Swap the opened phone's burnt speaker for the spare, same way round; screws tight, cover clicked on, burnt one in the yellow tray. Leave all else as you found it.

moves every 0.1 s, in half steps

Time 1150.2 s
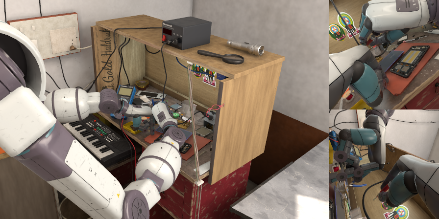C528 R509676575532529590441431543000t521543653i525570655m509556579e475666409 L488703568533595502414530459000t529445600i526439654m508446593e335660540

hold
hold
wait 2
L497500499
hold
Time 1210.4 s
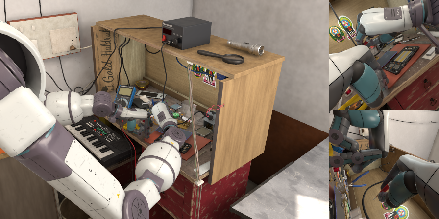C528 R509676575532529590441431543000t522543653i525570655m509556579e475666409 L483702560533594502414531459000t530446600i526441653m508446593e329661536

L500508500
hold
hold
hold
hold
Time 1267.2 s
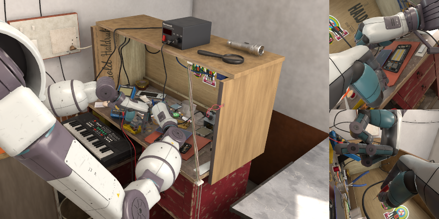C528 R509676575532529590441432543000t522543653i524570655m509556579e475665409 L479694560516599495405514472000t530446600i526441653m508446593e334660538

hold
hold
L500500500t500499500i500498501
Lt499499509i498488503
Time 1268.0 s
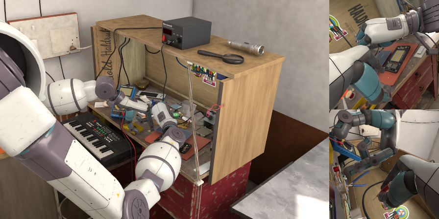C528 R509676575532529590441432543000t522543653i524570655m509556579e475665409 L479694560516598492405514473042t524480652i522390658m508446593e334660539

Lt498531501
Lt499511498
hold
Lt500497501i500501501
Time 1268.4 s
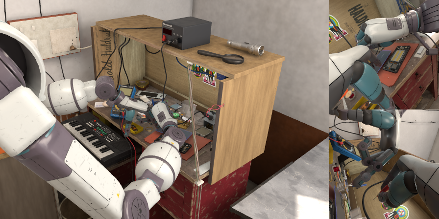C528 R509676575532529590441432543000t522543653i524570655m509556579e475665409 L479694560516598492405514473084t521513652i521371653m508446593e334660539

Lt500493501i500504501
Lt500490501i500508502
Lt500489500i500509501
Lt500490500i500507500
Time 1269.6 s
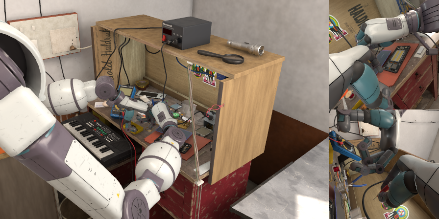C528 R509676575532529590441431543000t522543653i524570655m509556579e475665409 L479694560516598492405514473031t524476635i523404642m508446593e334660539

Lt500491498i502509491
Lt500490499i502509496
Lt500494500i501510500
Li501510500
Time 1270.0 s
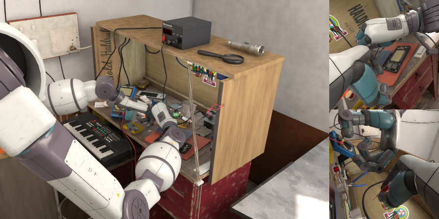C528 R509676575532529590441431543000t522543653i524570655m509556579e475665409 L479694560516598492405514473016t524467633i526415636m508446593e334660539

Lt500497500i501510500
Lt500494500i501506500
Lt500492500i501505500
Lt500492500i501505500
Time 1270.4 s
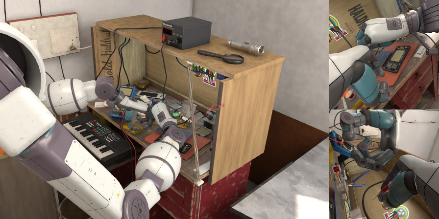C528 R509676575532529590441431543000t522543653i524570655m509556579e475665409 L479694560516598492405514473005t524461634i527425636m508446593e334660539

Lt500503499i500503499m500500499
Lt500499497i501508497m500500497
Lt500500499i500501500m501500500
Lt500497501m500500501
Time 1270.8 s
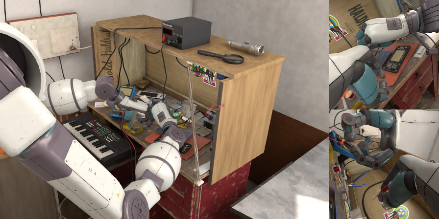C528 R509676575532529590441431543000t522543653i524570655m509556579e475665409 L479694560517598492405514473000t524458632i527430635m509446592e334660539

Lt500501501
Lt500496499i500504498m500500498
Lt500497500i500499500m500500501
Lm500500501
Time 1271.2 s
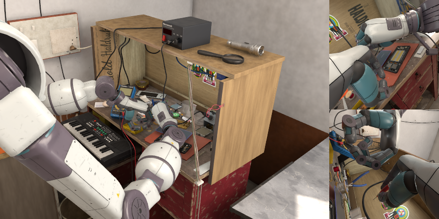C528 R509676575532529590441431543000t522543653i524570655m509556579e475665409 L479694560516598492405514473000t524455633i527430635m508446592e334660539

hold
hold
L522520512497498509500
L544540524495494518500
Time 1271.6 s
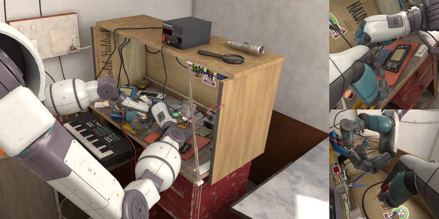C528 R509676575532529590441432543000t522543653i524570655m509556579e475665409 L480695561515599492405512472000t524455633i527428635m508446593e336660539

L553554527494492520500
L540556522496494517500
L522536512498496508500
hold
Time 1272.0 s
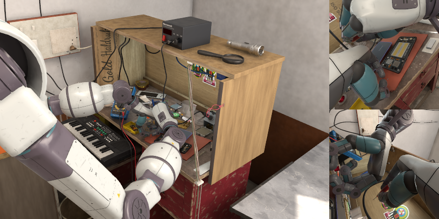C528 R509676575532529590441431543000t522543653i524570655m509556579e475665409 L488706565504599488405500468000t524455633i527428635m508446593e350660540

L498498501
hold
hold
hold
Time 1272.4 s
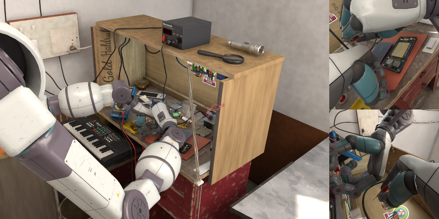C528 R509676575532529590441432543000t522543653i524570655m509556579e475665409 L488705565504599489405500468000t524455633i527428635m508446593e350660539

hold
hold
hold
L503500493
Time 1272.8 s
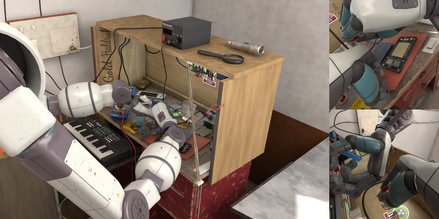C528 R509676575532529590441432543000t522543653i524570655m509556579e475665409 L488705565504599489405500468000t524455633i527428635m508446593e350660539

L505500490
L506502487
L504504488
L503504491
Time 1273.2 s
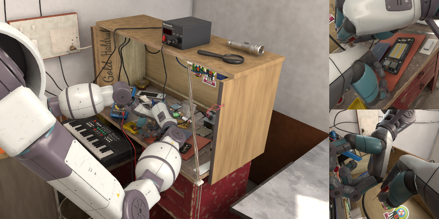C528 R509676575532529590441431543000t522543653i524570655m509556579e475665409 L489706562504599489405500468000t524455633i527428635m508446593e351661538

hold
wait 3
L500502500
L500504500
L500504500
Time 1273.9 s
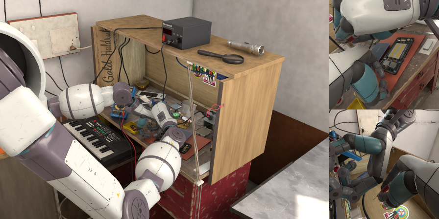C528 R509676575532529590441431543000t522543653i524570655m509556579e475665409 L489706562504599489405500468000t524455633i527428635m508446593e351661538

L500504500
hold
L500504500
hold
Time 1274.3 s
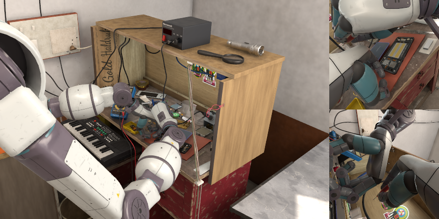C528 R509676575532529590441431543000t522543653i524570655m509556579e475665409 L489707562504599489405500468000t524455633i527428635m508446593e351661538

hold
L500502500
hold
hold
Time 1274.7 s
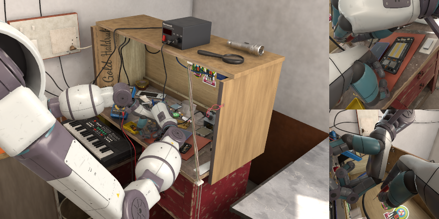C528 R509676575532529590441432543000t522543653i524570655m509556579e475665409 L489707562504599489405501468000t524455633i527428635m508446593e351661538

hold
Li499500500
hold
hold
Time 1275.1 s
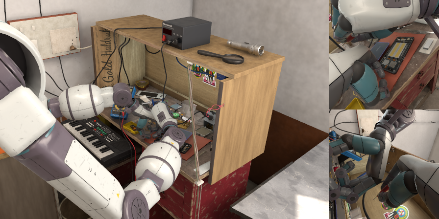C528 R509676575532529590441431543000t522543653i524570655m509556579e475665409 L489707562504599489405501468000t524455633i527428635m508446593e351661538

hold
hold
hold
hold
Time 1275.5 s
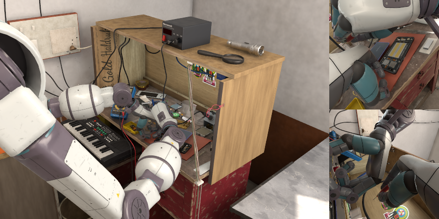C528 R509676575532529590441431543000t522543653i524570655m509556579e475665409 L489707562504599489405500468000t524455633i527428635m508446593e351661538

Li500500501
hold
hold
hold
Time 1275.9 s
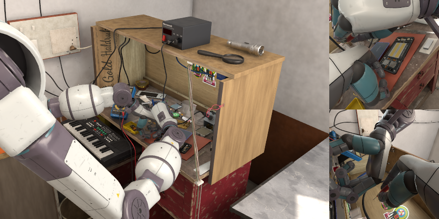C528 R509676575532529590441431543000t522543653i524570655m509556579e475665409 L489707562504599489405501468000t524455633i527428636m508446593e351661538

hold
L500498500
L500496500i499499500
L500496500500496500500
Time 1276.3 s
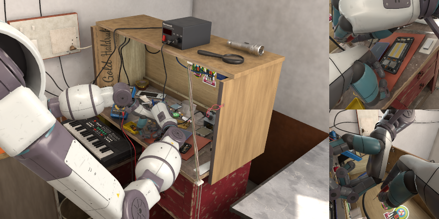C528 R509676575532529590441431543000t522543653i524570655m509556579e475665409 L489707562504599489405500468000t524455633i527428636m508446593e351661538

L500496500500492500500i500500499
L500498500498490501500
L500500500500488500500
L500500500500488500500
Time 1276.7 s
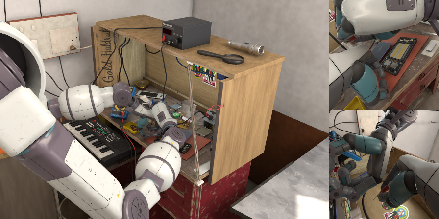C528 R509676575532529590441431543000t522543653i524570655m509556579e475665409 L489706562505599488408500462000t524455633i527428635m508446593e351663536

L499502498501490502500
L500500500501494502500
hold
L500504500
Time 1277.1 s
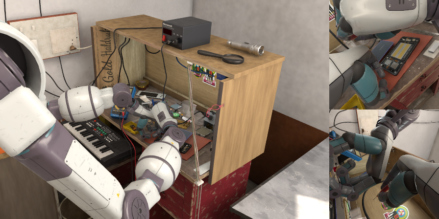C528 R509676575532529590441431543000t522543653i524570655m509556579e475665409 L489707562505599489410500457000t524455633i527428635m508446593e351664535

hold
L500504500
hold
hold
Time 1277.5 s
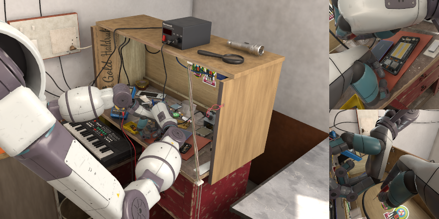C528 R509676575532529590441431543000t522543653i524570655m509556579e475665409 L489707562505599489410500457000t524455633i527428635m508446593e351664534

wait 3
L499500503
L501502502
L502502499
hold
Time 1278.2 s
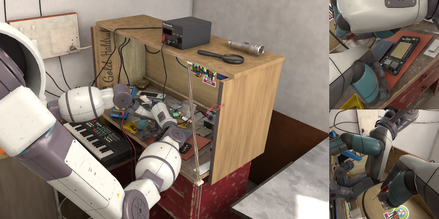C528 R509676575532529590441432543000t522543653i524570655m509556579e475665409 L489708562505599489410500457000t524455633i527428635m508446593e352664534

hold
hold
L498498501
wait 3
L502502499
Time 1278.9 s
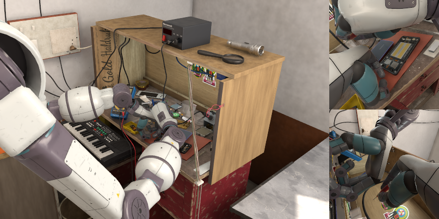C528 R509676575532529590441431543000t522543653i524570655m509556579e475665409 L489707562505599489410500457000t524455633i527428635m508446593e351664534

hold
hold
Rt500509497
hold
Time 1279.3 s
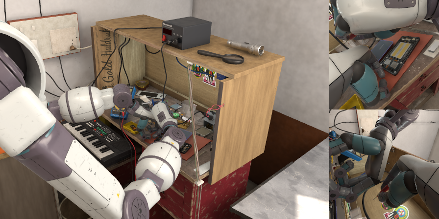C528 R509676575532529590441431543000t522543653i524570655m509556579e475665409 L489707562505599489410500457000t524455633i527428635m508446593e352664534

hold
L498498501
L497498502
L498500501
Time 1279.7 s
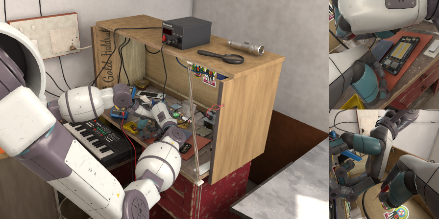C528 R509676575532529590441431543000t521543653i524570655m509556579e475665409 L489707562505599489410500457000t524455633i527428635m508446593e351664534

L502502499
hold
hold
hold
Lt500497500i501503500
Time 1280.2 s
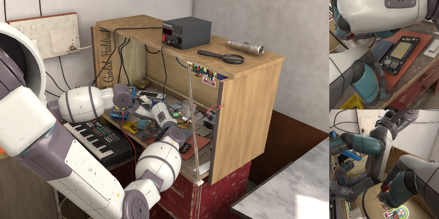C528 R509676575532529590441431543000t521543653i524570655m509556579e475665409 L489707562505599489410500457000t524455633i527428635m508446593e352664534

Lt500496500i501505500
Lt500496500
Lt500496500i500504500
Lt500500499i500501500m500500499
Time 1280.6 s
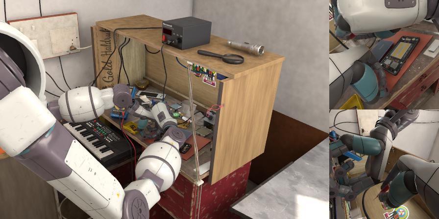C528 R509676575532529590441431543000t521543653i524570655m509556579e475665409 L489707562505599489410500457000t524451633i528433635m508446593e352664534

Rt502509498 Lt500498499i500503499m500500496
Li500502499
Li500503499m500500496
Lm500500496
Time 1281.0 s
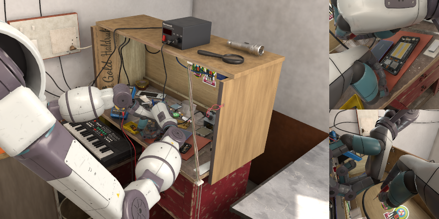C528 R509676575532529590441431543000t521543653i524570655m509556579e475665409 L489707562505599489410500457000t524451633i528434635m509445588e352664534

Lm500500496
Lm500500496
Lt500497499
Lm500500498
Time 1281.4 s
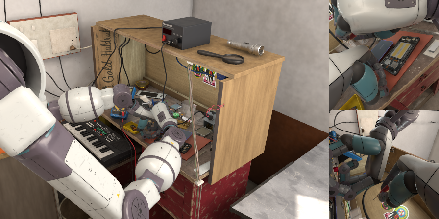C528 R509676575532529590441431543000t521543653i524570655m509556579e475665409 L489707562505599489410500457000t524451633i528434635m509445584e352664534

Lt501496498i501503498m500499497
hold
Lm500500498
Lm500500498
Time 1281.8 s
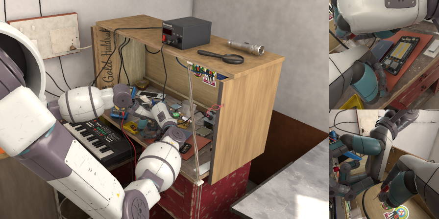C528 R509676575532529590441431543000t521543653i524570655m509556579e475665409 L489707562505599489410500457000t524450633i528434635m509445581e352664534

Lt500498499i500502499m500500499
Lm500500501
Lm500500502
hold
